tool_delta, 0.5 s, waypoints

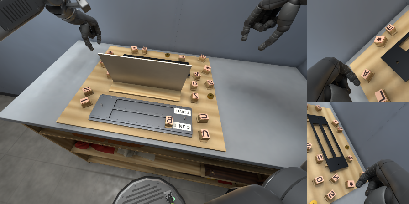R 289 162 348, 0 100 0, -45 0 89, 25, tips 15 19 125, 15 74 125, 6 43 74, -10 40 66, -22 39 60. L -240 287 524, 0 100 -1, -30 0 -95, 25, tips 15 -19 124, 15 -74 126, 6 -43 74, -10 -40 66, -22 -39 59. Base. Head -17 45. Camera 1270, 3 80 60, 100 -4 0

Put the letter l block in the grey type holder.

R504501498500500500501t500500500i500499500m500500500r500501499l500500500 L507494563501499503501t500500500i500500500m500500500r500500500l500500500 B500500500 E500499
